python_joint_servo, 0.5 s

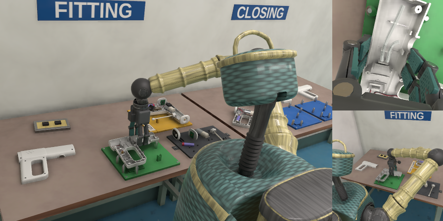R joints 124 30 60 111 -65 -72 -20, 657 -47 48, -3 -1 -100, -100 3 3, 63. Torso joints 502. Camera -377 594 791, 72 -54 -44, -54 -83 12
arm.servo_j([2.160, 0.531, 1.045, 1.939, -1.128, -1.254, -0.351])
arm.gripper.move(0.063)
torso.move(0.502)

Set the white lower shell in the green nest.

arm.servo_j([2.149, 0.527, 1.033, 1.942, -1.140, -1.234, -0.347])
arm.gripper.move(0.060)
